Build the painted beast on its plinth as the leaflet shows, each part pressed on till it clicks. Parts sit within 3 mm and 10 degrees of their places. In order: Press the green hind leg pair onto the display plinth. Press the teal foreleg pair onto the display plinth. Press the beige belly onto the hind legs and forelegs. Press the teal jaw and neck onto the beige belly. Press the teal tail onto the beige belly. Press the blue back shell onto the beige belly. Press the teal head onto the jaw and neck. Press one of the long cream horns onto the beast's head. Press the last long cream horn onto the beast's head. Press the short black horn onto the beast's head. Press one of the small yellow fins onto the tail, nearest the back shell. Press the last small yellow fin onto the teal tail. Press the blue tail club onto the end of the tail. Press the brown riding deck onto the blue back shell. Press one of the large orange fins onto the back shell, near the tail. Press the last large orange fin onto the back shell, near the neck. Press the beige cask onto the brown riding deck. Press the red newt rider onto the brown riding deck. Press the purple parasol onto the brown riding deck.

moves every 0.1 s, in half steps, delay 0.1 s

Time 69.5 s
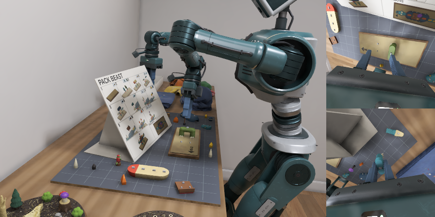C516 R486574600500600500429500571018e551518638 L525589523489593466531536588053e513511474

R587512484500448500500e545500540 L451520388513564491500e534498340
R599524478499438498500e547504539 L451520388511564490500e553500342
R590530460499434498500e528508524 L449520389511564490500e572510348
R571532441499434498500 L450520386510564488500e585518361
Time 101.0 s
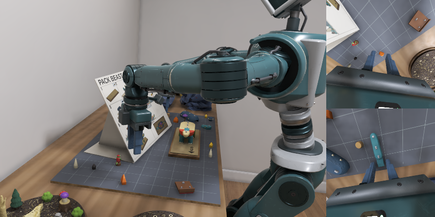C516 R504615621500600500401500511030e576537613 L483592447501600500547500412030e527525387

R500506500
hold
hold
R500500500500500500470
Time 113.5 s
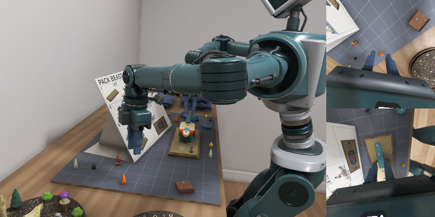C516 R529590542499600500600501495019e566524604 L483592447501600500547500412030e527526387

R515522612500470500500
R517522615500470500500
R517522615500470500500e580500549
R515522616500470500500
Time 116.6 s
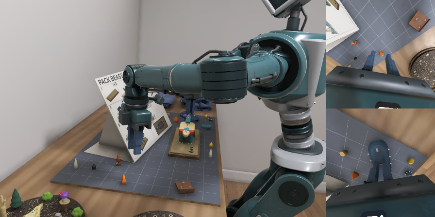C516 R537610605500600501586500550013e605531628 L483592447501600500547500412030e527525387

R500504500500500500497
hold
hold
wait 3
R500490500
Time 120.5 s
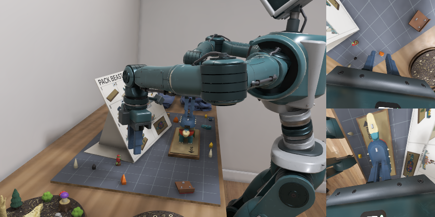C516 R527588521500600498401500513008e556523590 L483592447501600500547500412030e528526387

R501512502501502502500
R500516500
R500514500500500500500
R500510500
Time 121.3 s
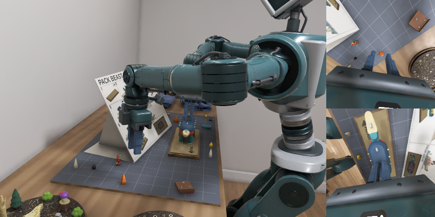C516 R527591521499600499401499514008e556524590 L483592447501600500547500412030e528526387

hold
R499504503
R498498505
R497498504500498500500
R498500501500498500500
R500504500
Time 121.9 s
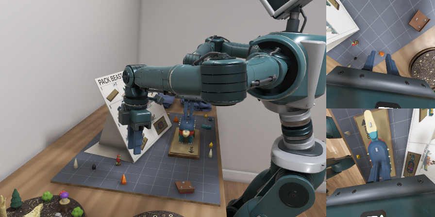C516 R526591522499600499401500513008e556524590 L483592447501600500547500412030e528527387

R500506500
R500506500
R500506500
hold
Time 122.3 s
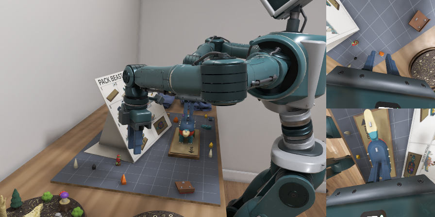C516 R526592522500600499401500513008e556525590 L483592447501600500547500412030e528526387

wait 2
R500510500
R500516500
R500522500
R500528500
hold
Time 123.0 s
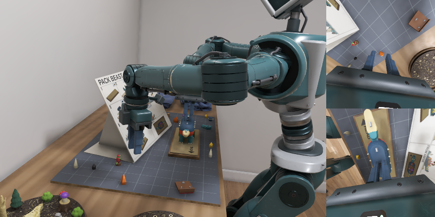C516 R526592521499600499401499513008e556525590 L483592447501600500547500412030e528526387

hold
R498514501
R498502501
R500494500
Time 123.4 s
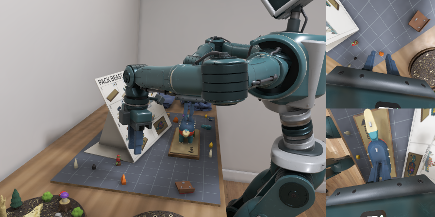C516 R526592521500600499401500513008e556525590 L483592447501600500547500412030e528526387

R500490500
R500490500
hold
hold
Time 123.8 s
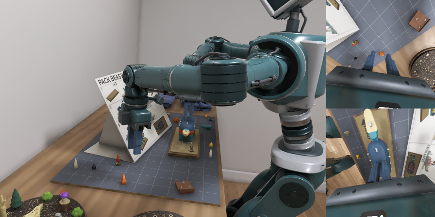C516 R526591522500600499401500513008e556525590 L483592447501600500547500412030e528527387

hold
hold
R500500500
R500504500500500500506
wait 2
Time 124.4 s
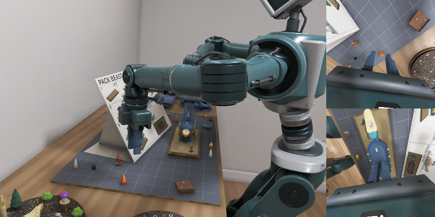C516 R526592522500600499401500513012e556525590 L483592447501600500547500412030e528526387

hold
R500500500 L500498500
R501490502 L500486500
R499480507500504500516 L502476504500500500513
R496478527500510500500 L512478519500504500500
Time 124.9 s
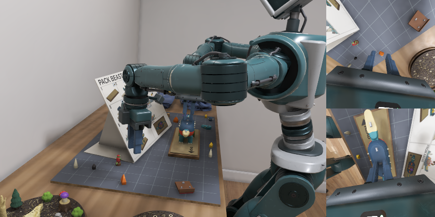C516 R526591522500600499401500513014e556524590 L483591447501600500547500412030e528526387

R493478551500518500500 L522484538500510500500
R487474579500530500500 L537492562500516500500
R485470600500538500500 L551498584500520500500e457476538
R485466609500540500500 L558500598500524500500e442476553
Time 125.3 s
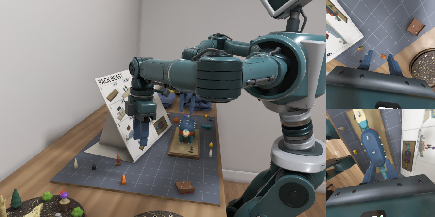C516 R525586532500600499404500527030e561522598 L488587455501600500541500409043e524525390

R483464615500542500500 L561498604500526500500e437476565
R483466615502544499500 L563502605500526500500
R482466613502542499500 L561500604502524499500
R483466606500540500500 L563498605502524499500
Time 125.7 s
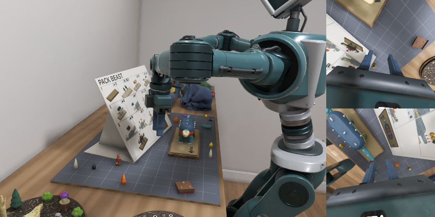C516 R521578558500600499417500556030e574518611 L501587477500600499523499403043e511520404

R485470593500536500500 L564500606502526499500e445480615
R490478568500526500500 L563500605500526500500e453480622
R493488542500514500500 L563500605500526500500e464490629
R496496518502506499500 L563500605502526499500e477494629
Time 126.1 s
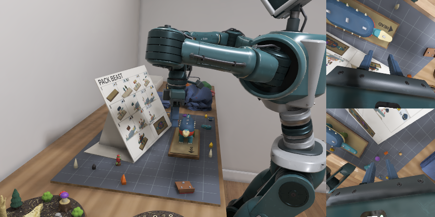C516 R518572578500600499435501576030e582516617 L515587500500600499504499400043e498515429

L562500605502526499500e490496632
R500500500 L563500603502524499500e502502630
L563500603502524499500e513504624
L563498603503526501500e524504620
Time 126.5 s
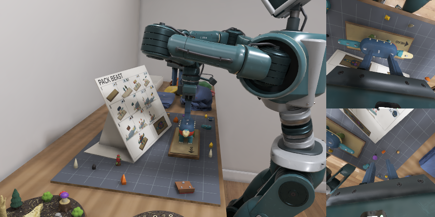C516 R517571580500600500437500578030e582515617 L529587523501600499484499401043e495515458

L563500605501526502500e534506618
L563500603500526500500e541510609
L562498601502526499500e552508604
Re503496501 L559498600503526501500e556512595
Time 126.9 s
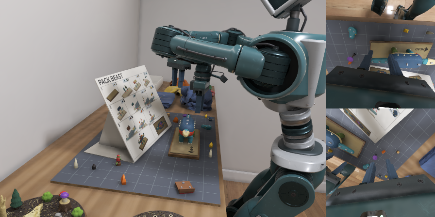C516 R517571580500600500437500578030e582515617 L542587546500600499465499406043e502516485

L556500595503524501500e561514588
L544506576502518499500
L529516552500512500500
L515536528501508502500
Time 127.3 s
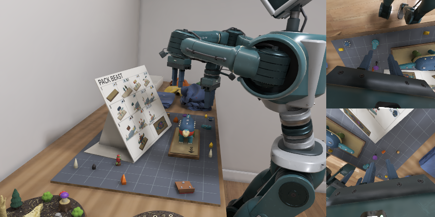C516 R517571580500600500437500577030e582515617 L555588566501600499450500413043e515519504

L505556509
L498566501
L498564501
L498552501
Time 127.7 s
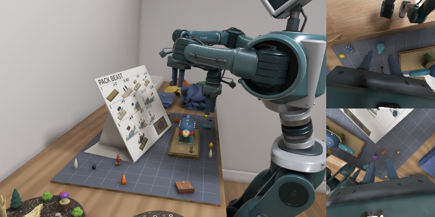C516 R517571580500600500437500577030e582515617 L557599569500600499447499415043e518525508

L500538500
L499520498
L500508500
hold
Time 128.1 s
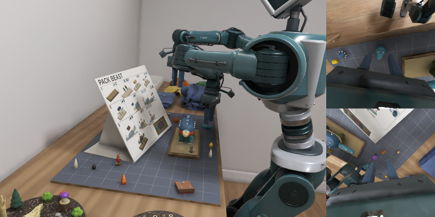C516 R517571580500600500437500577030e582515617 L557607569500600500447500415043e519530508

L500500500
hold
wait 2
L498516501499502498500
L498530501
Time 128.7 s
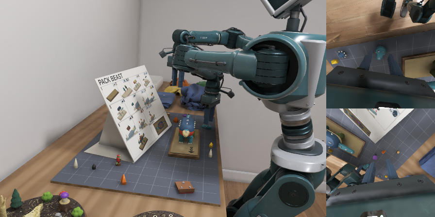C516 R517571580500600500437500578030e582515617 L557608570500600500447500415043e519530508

L500532500
L499524498
L500514500
L500506500
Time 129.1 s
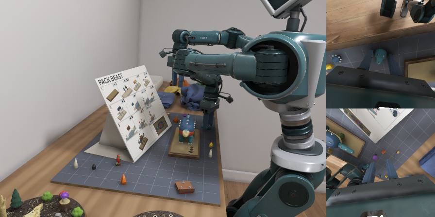C516 R517571580500600500437500578030e582515617 L556614569501600499446500416043e520534509

hold
L500500500500500500460
L500500500500500500460
L500500500500500500462
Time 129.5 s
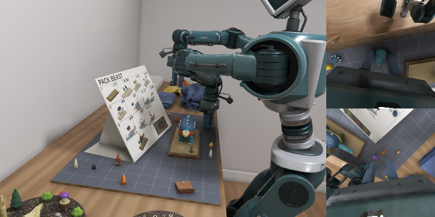C516 R517571580500600500437500578030e582515617 L556614570501600499446500416034e520534509

hold
hold
hold
L500486500
L500466500
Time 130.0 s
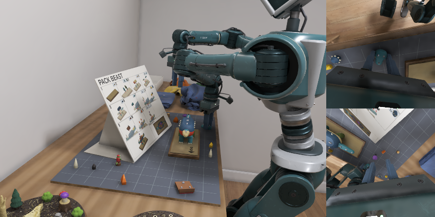C516 R517571580500600500437500578030e582515617 L556614569501600499446500416033e520534509

L500442500
L500424500
L499414498
L499416494499496498500
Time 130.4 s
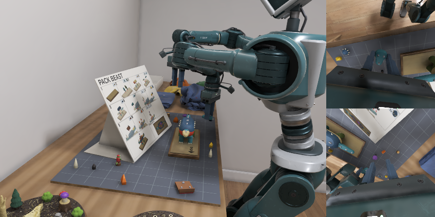C516 R517571580500600500437500577030e582515617 L556600569501600500446500416033e518528508

L491434478499482498500
L481458458500466500500
L468482431500444500500
L459496409500426500500
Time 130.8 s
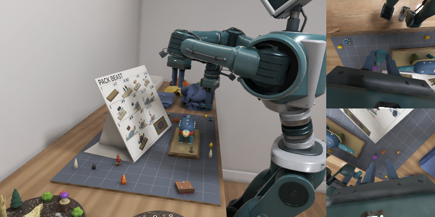C516 R517571580500600500437500578030e582515617 L553587563501600500463500407033e514519502

L454502398500416500500
R501500497 L451502393499412498500
R505508488 L450502391499410498500e457478396
R511518474500500500497 L450502391497412499500
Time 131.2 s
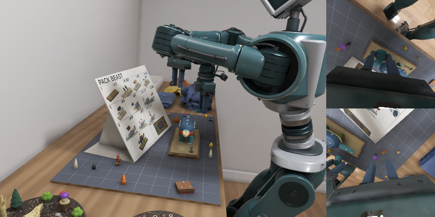C516 R517571580500600500437500578030e582515617 L543587540501600501526501404033e501515483

R522534452 L451502393497412499500
R532548431500500500497 L450504391498412501500
R540558416500500500497 L451504393498412501500
R541562411500500500497 L453502396497416499500
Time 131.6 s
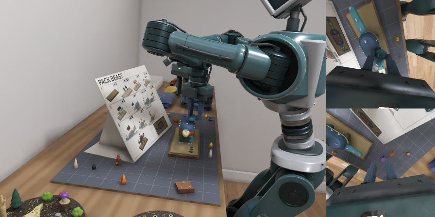C516 R523580568500600500437500577024e581518617 L533588516500600501581501441033e495512457

R538556422500498500497 L462502414497430499500
R529544440500498500497 L472504438498448501500e512500424
R517530464498500501497 L484510465498470501500
R510520484498500501497 L493516486500488500500
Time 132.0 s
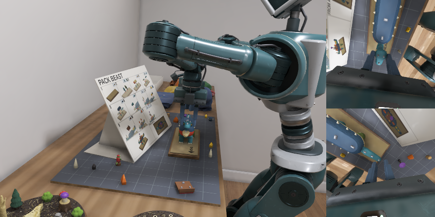C516 R531591552500600500436500577018e574523612 L525589499500600500599500484033e497513433

R503512496500500500497 L498514496
R499504498500500500497
R500500500500500500497
R500500500500500500497 L498500501
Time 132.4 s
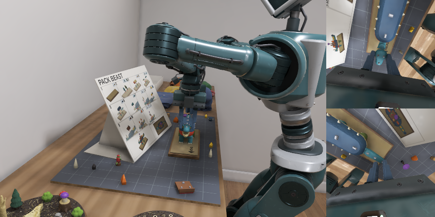C516 R531593550499600500436500577012e573524612 L525591498500600501599500487033e497514431

R498500501500500500497
L500500500
R500500500500500500497
hold
